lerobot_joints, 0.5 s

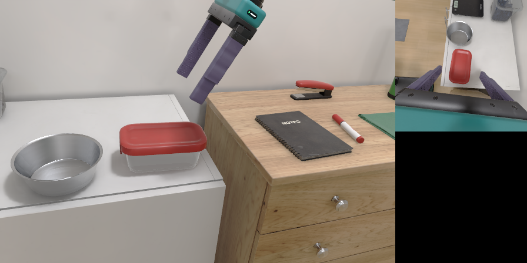R joints -13 92 69 28 -84 -74, 632 257 177, 3 48 -88, 100 -7 0, 120. Torso joints 668. Camera 108 421 381, 82 -29 -49, -29 -95 8
{"j1.pos": -12.6, "j2.pos": 92.3, "j3.pos": 68.6, "j4.pos": 27.8, "j5.pos": -84.3, "j6.pos": -74.1, "grip.pos": 94, "t1.pos": 667.7}

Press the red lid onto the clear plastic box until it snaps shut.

{"done": true}
